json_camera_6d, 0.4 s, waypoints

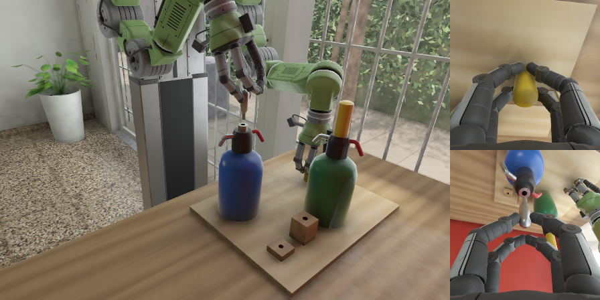R 51 -116 625, 36 91 21, 51 -38 78, 11, tips 18 -13 146, 18 14 146, -18 5 143, -18 -5 143. L 237 57 878, -2 90 44, 73 -29 62, 1, tips 19 9 146, 18 -8 145, -18 -9 146, -18 9 146. Base. Camera 478, 2 -90 -44
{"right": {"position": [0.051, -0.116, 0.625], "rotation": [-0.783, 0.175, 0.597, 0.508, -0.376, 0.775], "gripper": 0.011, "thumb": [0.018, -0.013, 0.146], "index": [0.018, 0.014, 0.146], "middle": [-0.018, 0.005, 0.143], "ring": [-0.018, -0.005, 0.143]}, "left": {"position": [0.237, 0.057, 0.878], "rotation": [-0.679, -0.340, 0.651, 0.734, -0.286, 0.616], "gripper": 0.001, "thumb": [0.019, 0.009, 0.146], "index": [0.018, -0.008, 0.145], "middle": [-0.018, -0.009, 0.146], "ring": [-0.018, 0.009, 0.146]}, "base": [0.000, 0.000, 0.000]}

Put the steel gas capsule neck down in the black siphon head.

{"right": {"position": [0.050, -0.108, 0.629], "rotation": [-0.786, 0.175, 0.593, 0.505, -0.373, 0.778], "gripper": 0.000, "thumb": [0.018, 0.011, 0.133], "index": [0.018, -0.021, 0.126], "middle": [-0.018, -0.020, 0.128], "ring": [-0.018, 0.020, 0.128]}, "left": {"position": [0.237, 0.056, 0.878], "rotation": [-0.676, -0.337, 0.655, 0.737, -0.285, 0.613], "gripper": 0.000, "thumb": [0.019, 0.005, 0.144], "index": [0.018, -0.002, 0.143], "middle": [-0.018, -0.001, 0.143], "ring": [-0.018, 0.002, 0.143]}, "base": [0.000, 0.000, 0.000]}
